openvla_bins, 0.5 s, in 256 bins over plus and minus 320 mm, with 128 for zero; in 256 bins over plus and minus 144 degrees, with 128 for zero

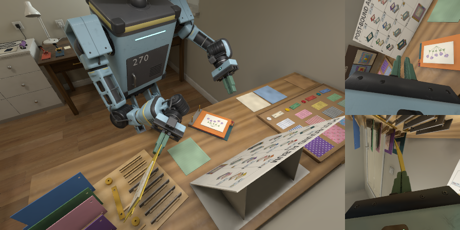R -48 114 517, -34 73 -59, 88 47 6, 1. L 259 -107 708, 26 94 -22, -49 32 81, 10. Base. Camera 600, -3 -73 -69

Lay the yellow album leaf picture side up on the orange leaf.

150 98 167 128 100 130 0 128 128 128 128 128 128 24 128 128 128
